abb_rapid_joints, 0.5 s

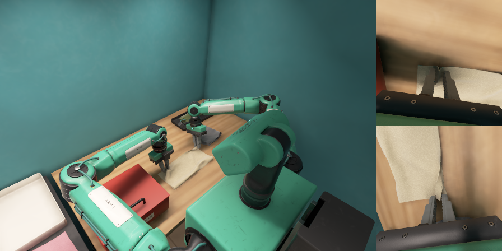R joints 95 55 -101 100 110 -90 -47, 525 -300 21, -33 14 -93, 94 1 -33, 12. L joints 94 11 -99 91 -76 80 -100, 520 -67 22, -17 -6 -98, 4 -100 6, 17. Torso joints 544. Base. Camera -63 374 841, 56 -56 -61, -69 -72 3
T_ROB_R: MoveAbsJ [94.6,55.4,-101.4,99.9,110.5,-90.4,-46.5], vmax, fine, tool0;
T_ROB_R: g_MoveTo 12.2;
T_ROB_L: MoveAbsJ [94.2,10.7,-98.8,91.1,-75.7,80.0,-100.0], vmax, fine, tool0;
T_ROB_L: g_MoveTo 17.0;
Set_torso [543.8];
Set_base [0.0,0.0,0.0];

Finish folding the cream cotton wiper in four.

T_ROB_R: MoveAbsJ [94.4,53.9,-101.1,96.9,110.6,-91.4,-47.6], vmax, fine, tool0;
T_ROB_R: g_MoveTo 20.4;
T_ROB_L: MoveAbsJ [94.2,12.8,-98.9,92.7,-75.9,80.2,-100.7], vmax, fine, tool0;
T_ROB_L: g_MoveTo 33.5;
